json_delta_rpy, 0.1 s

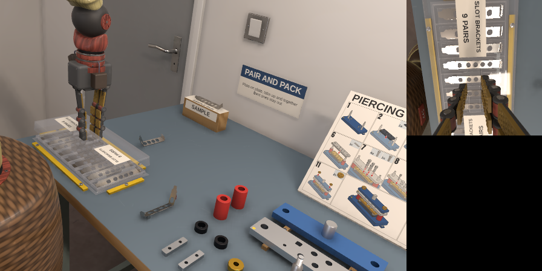R 364 131 76, 0 -1 -100, 100 1 0, 24. Base. Camera -69 -593 485, 70 57 -42, 68 -72 16

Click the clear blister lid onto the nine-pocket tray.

{"arm": {"position": {"x": -0.2, "y": 0.3, "z": -3.3}, "grip": 0.17}}
